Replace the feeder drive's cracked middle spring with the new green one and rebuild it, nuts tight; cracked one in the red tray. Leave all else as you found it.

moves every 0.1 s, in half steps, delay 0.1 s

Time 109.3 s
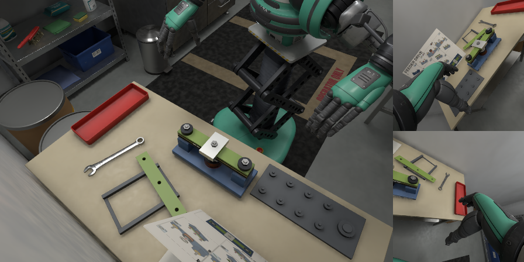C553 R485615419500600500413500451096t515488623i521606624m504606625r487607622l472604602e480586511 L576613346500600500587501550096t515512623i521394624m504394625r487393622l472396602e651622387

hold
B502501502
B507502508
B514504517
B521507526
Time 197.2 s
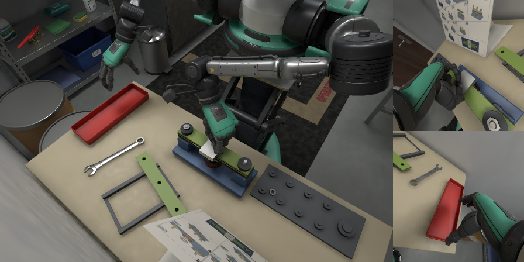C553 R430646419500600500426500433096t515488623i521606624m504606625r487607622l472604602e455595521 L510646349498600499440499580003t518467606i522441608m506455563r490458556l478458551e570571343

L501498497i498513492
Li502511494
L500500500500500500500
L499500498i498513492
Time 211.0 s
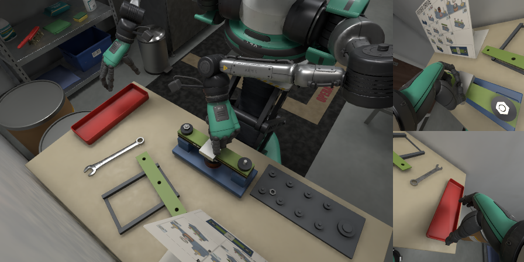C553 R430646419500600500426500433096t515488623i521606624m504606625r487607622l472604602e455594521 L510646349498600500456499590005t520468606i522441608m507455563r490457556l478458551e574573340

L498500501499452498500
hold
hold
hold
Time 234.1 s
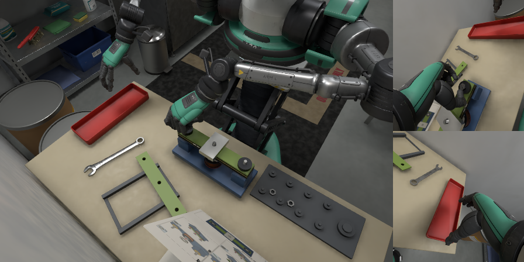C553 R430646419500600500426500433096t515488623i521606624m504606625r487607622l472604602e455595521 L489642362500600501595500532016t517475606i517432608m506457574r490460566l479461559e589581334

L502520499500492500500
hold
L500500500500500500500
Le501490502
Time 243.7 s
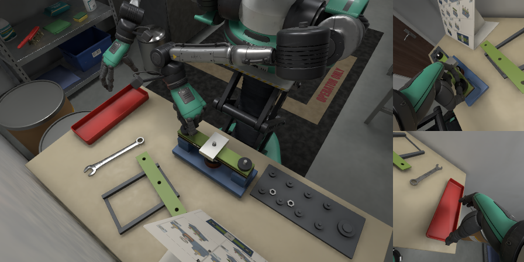C553 R430646419500600500426500433096t515488623i521606624m504606625r487607622l472604602e455594521 L490646364499600500438500579004t518467606i521440608m506456563r490458556l478458551e549575354

hold
L499500498499502498500t501493497i499508496
L499500498499506498500t499500500i500501500
L499500498500506500500t500501500i500499500
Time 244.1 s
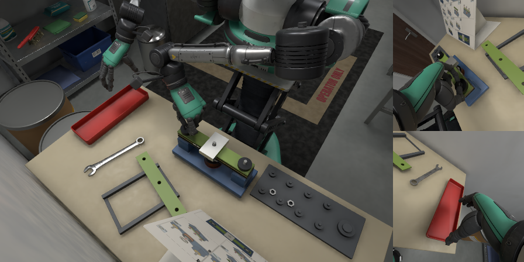C553 R430646419500600500426500433096t515488623i521606624m504606625r487607622l472604602e455594521 L490646364500600500440500580004t518467606i520440608m506456563r490458556l478458551e549575355

L499500498502514499500t500502500i501498500
L500500496502550499500t500503500i500498499
L500500496500590500500t500503501i500497500e544470477
L500498496500610500500t500508501i499493500m500501504r500501504l500501503
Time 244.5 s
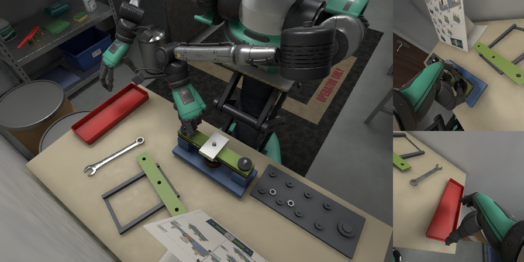C553 R430646419500600500426500433096t515488623i521606624m504606625r487607622l472604602e455594521 L489646363500600500470500595009t517470607i521437608m506456563r490458556l478458551e554572352

L501498497500616500500t500508501i498494500m500501506e578476459
L501498497501616502500t500506499m500500506r500503504l501502506
L499498498503616501500t500500499i498499499m500500506r500501505e597494456
L499500498502616499500t500497499m500500506l500500503
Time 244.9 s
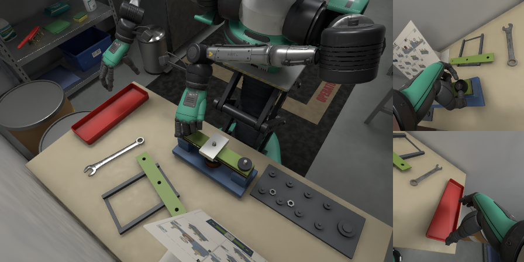C553 R430646419500600500426500433096t515488623i521606624m504606625r487607622l472604602e455594521 L489646363500600500542500591019t517478607i519431608m506456569r490460561l479460555e567569345

L497500499500614500500i499500500r500499503l500500502e596514464
L499500498501604502500i499500500r500500502l500500502
L499500498503596501500r500500502e556508487
L499500498503588501500
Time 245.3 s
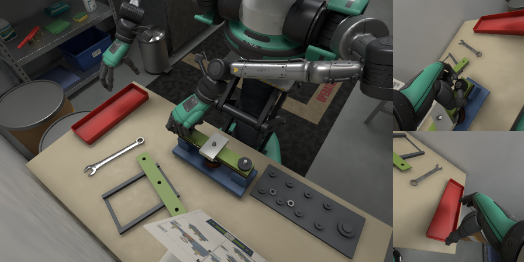C553 R430646419500600500426500433096t515488623i521606624m504606625r487607622l472604602e455594521 L489646363501600500596499526016t517475606i517432608m506457574r490460565l479460559e587572338

L495498498501580502500l500501501
L496498500503574501500
L497500499503576501500e506574480
L499500498501580502500
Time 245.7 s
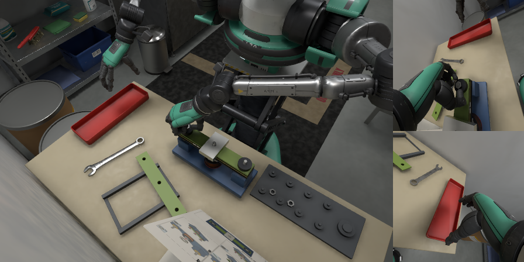C553 R430646419500600500426500433096t515488623i521606624m504606625r487607622l472604602e455594521 L488646363501600500597499478015t517475606i517432608m506457574r490460566l478461560e590576336

L500502500501584502500
L497500504500594500500
L497502504500608500500e426546508
L497500504500616500500
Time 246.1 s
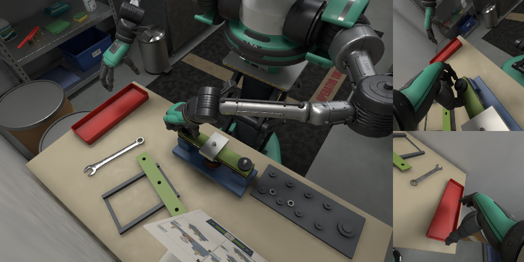C553 R430646419500600500426500433096t515488623i521606624m504606625r487607622l472604602e455594521 L488646363501600500565499424015t517475606i517432608m506457574r490460566l478461560e586591333

L500500504500616500500
L502498504500616500500e395510541
L502500504500616500500
L501498502499588498500
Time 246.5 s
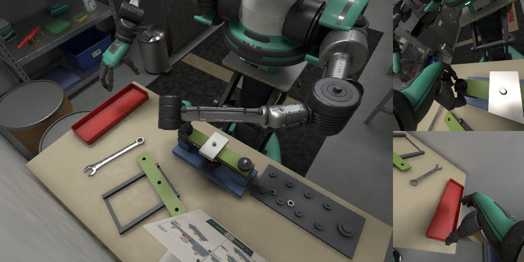C553 R430646419500600500426500433096t515488623i521606624m504606625r487607622l472604602e455594521 L488646363499600501487501401015t517475606i517432608m506457574r490460566l478461560e566597339

L501500502497544499500
hold
hold
hold
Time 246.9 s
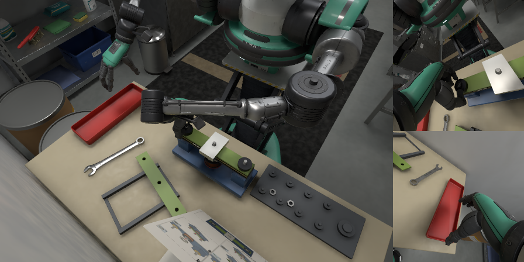C553 R430646419500600500426500433096t515488623i521606624m504606625r487607622l472604602e455594521 L489646364500600500459500409015t517475606i517432608m506457574r490460566l478461560e557597344

hold
L498500501499498498500t500497500i500503500
Lt500495500i500505500
L500500500500496500500e502492499
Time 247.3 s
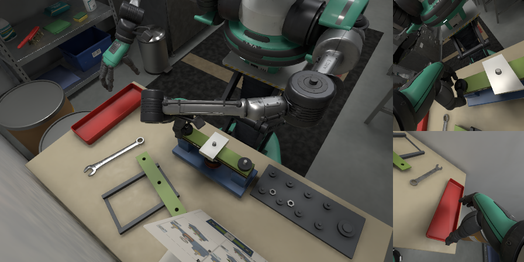C553 R430646419500600500426500433096t515488623i521606624m504606625r487607622l472604602e455594521 L488646364500600500459500409012t517472606i517434608m506457574r490460566l478461560e556597344

Li500505500
Li500505500
L500500500500498500500t500499500i501505500
L502500499500496500500t500498500i500503500
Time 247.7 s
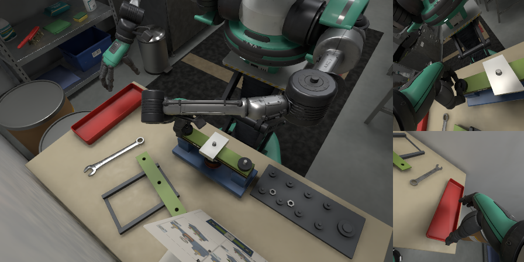C553 R430646419500600500426500433096t515488623i521606624m504606625r487607622l472604602e455594521 L488646364500600500461500408007t517469606i518438608m506457574r490460566l478461560e557596344

L502500499500488500500t500497500i500499500
L501500497500452500500t500499500i500501499
L500500496500410500500t501496498i501506497m500500499r500500499l501499499e578500459
L501500497500388500500t501491495i502512494m500500497r500500497l501500497
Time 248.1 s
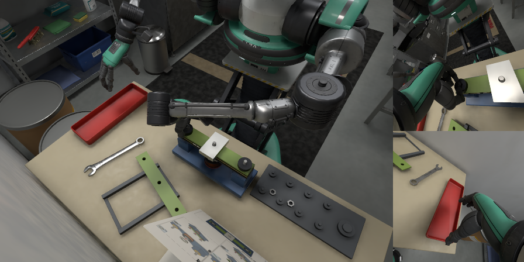C553 R430646419500600500426500433096t515488623i521606624m504606625r487607622l472604602e455594521 L488646363501600499493499400005t517468606i518439608m506457574r490460566l479461560e565596340

L501498497500384500500t502487493i503515492e606484461
L503498496501382502500t502488494m500500497r500500497l501500497
L503496496501384502500t502487494m500500497r500500497l501500497e593456482
L501496497501396502500i503514493m500500497r500500497e566440495
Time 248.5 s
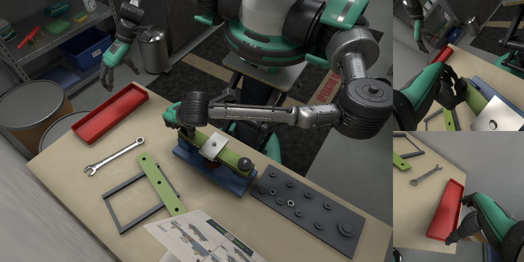C553 R430646419500600500426500433096t515488623i521606624m504606625r487607622l472604602e455595521 L488646363501600500562499421004t518467606i518440608m506456571r490460562l479461556e580594334

L502496499499410503500m500500497r500500497l500500498
L503496501499416503500i501514492m500500497r500500497l500500498e524424513
Re500500500 L501498502501420502500
L502498504500424500500m500500497r500499498l500499498e494448516
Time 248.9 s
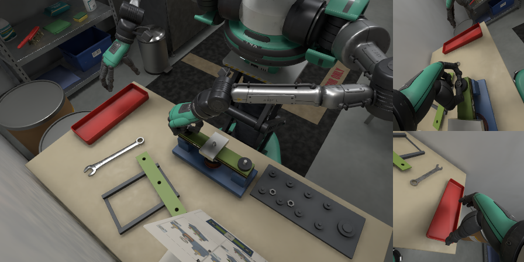C553 R430645419500600500426500433096t515488623i521606624m504606625r487607622l472604602e455594521 L489646362501600500597499475002t516467606i528442608m506456567r491460559l479461553e591581334

L500498504500422500500e491488504
L499496503498412501500t506487493i493512492m500499498e478508500
L499496503498400501500m500499498r499499499l500499499
L498496501497390499500
